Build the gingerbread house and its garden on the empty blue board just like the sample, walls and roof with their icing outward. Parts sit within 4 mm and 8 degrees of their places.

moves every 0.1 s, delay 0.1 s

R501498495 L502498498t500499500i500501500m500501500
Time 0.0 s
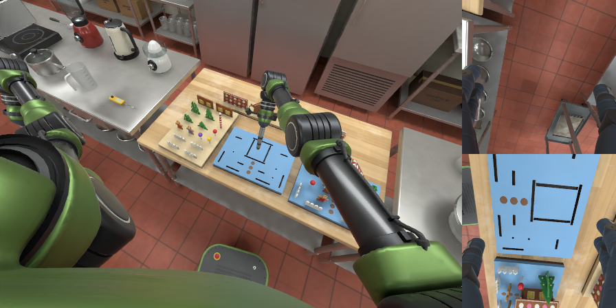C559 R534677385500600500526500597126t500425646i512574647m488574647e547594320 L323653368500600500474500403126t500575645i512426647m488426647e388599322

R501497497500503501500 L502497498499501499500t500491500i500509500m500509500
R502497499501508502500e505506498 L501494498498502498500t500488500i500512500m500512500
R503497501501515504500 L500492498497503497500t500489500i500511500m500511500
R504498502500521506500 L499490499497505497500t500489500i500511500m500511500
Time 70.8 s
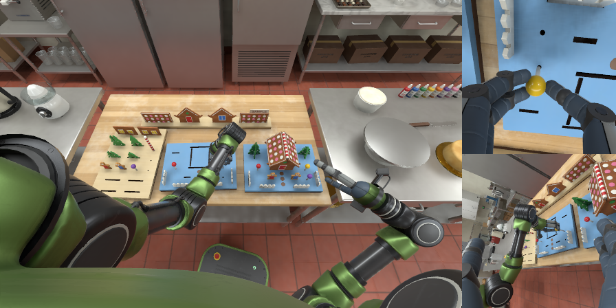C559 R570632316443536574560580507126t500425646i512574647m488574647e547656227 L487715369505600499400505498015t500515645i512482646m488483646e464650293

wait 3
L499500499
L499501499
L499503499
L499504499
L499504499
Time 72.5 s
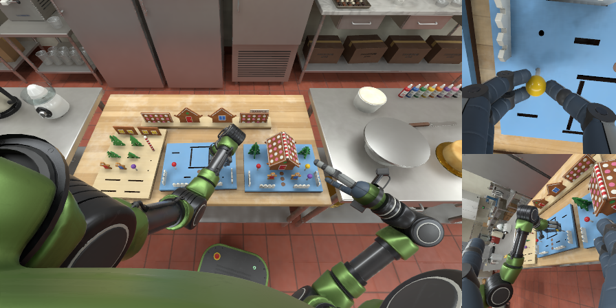C559 R570632316444536574560580507126t500425646i512574647m488574647e547656227 L486718369505600499400505498015t500515645i512482646m488483646e464650293

Lt500497499i500503499m500503499
Lt500501500i500499500m500499500
Lt500502500i500498500m500498500
Lt500502500i500497500m500497500
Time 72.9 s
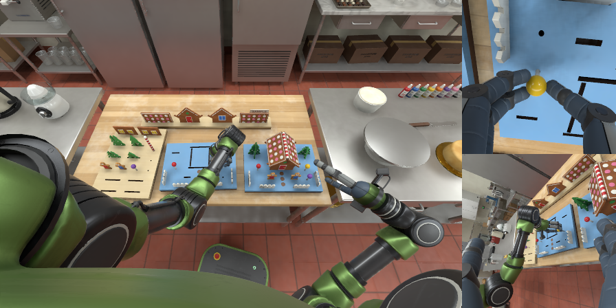C559 R570632316444536574560580507126t500425646i512574647m488574647e547656227 L486719369505600499400505498017t500516645i512482646m488482646e464650293

hold
hold
Lt500502500
Lt500503500i500501500
Lt500503500
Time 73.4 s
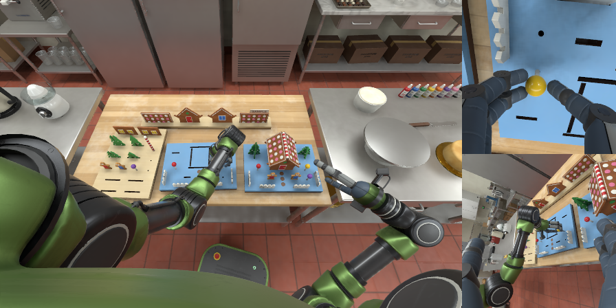C559 R570632316443536574560580506126t500425646i512574647m488574647e547656227 L486719369505600499400505498022t500519645i512479646m488480646e464650293

Li500500501
hold
hold
hold
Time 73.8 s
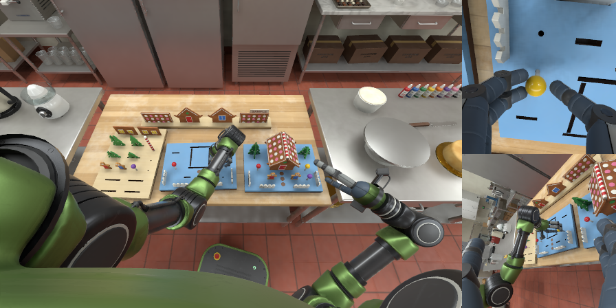C559 R570632316444536574560580507126t500425646i512574647m488574647e547656227 L486719369505600499400505498025t500522645i512479647m488480646e464650293

hold
L499489499501499500500t500507500i500494499m500493500
L497480499501497499500
L491475499503492497500
L484476498504486495500i500497500
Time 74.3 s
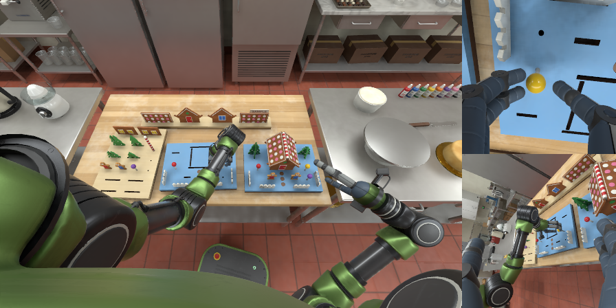C559 R570632316443536574560580506126t500425646i512574647m488574647e547656227 L486717369505600500400505497034t500526645i512475646m488475646e463650292

L475481498507478493500
L468486497508473492500
L462491497510468491500
L459495497510465490500
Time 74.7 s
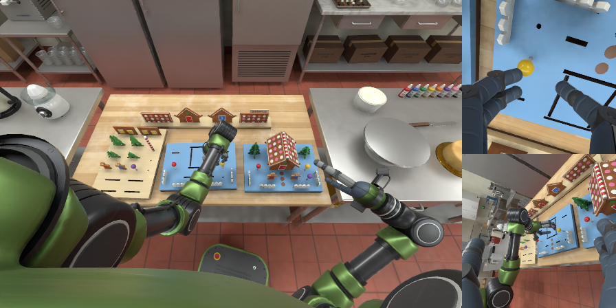C559 R570632316443536574560580507126t500425646i512574647m488574647e547656227 L480710369511599508404513476039t500528645i512473646m488473646e458652288

L457498497510464490500
L457499497509463490500
L457500496509462491500
L457500496508462491500
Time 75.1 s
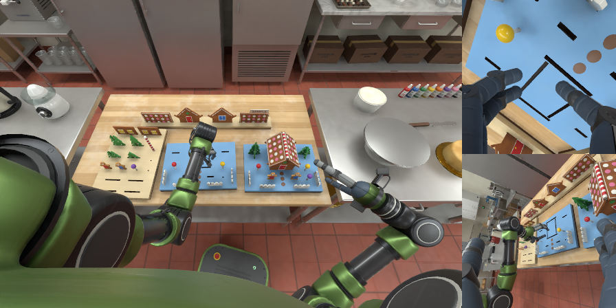C559 R570632316443536574560580507126t500425646i512574647m488574647e547656227 L466709369515596525423527443039t500529645i512473646m488473646e452654281

L457500496506462492500
L457500497505462492500
L458500497504461492500
L458500497504461492500
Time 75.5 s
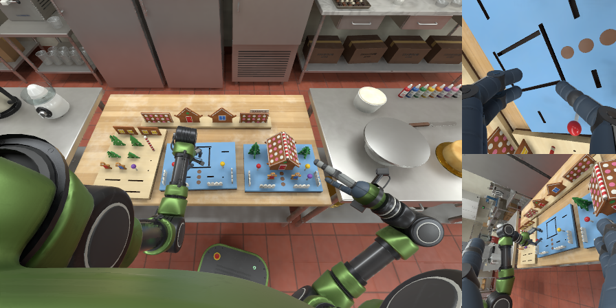C559 R570632316443536574560580507126t500425646i512574647m488574647e547656227 L452709369511592538457539419039t500529645i512473646m488473646e449655275

L458499497503461492500
L458499497502461492500
L458498497502461492500
L458498497501461492500
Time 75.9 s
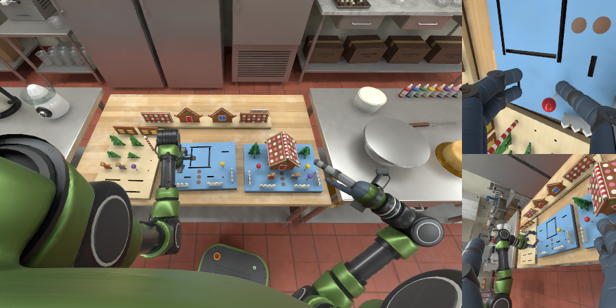C559 R570632316443536574560580507126t500425646i512574647m488574647e547656227 L438709368500590544500544410039t500529645i512473646m488473646e447656273

L458498498500462492500
L459498498499463491500
L459498498498463491500
L458497499497463491500
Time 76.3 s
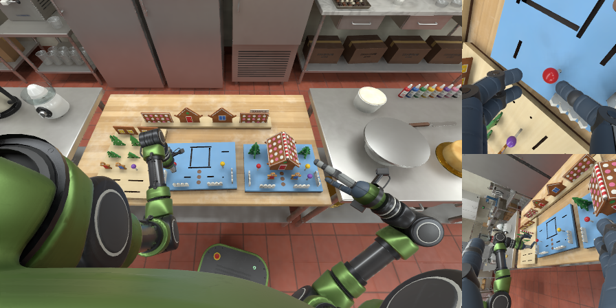C559 R570632316444536574560580507126t500425646i512574647m488574647e547656227 L424708368490590542542543420039t500529645i512473646m488473646e445655275

L458497499496462490500
L457497499495462490500
L457497499494462489500
L457496499494463489500
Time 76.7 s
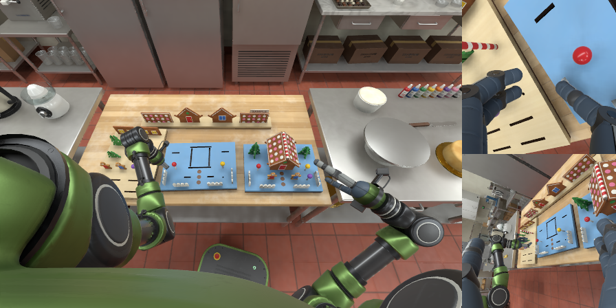C559 R570632316444536574560580507126t500425646i512574647m488574647e547656227 L410708367484593533576533444039t500529645i512473646m488473646e440654280

L457497499494463489500
L457497499494463489500
L457498499493462489500
L458499500493463489500
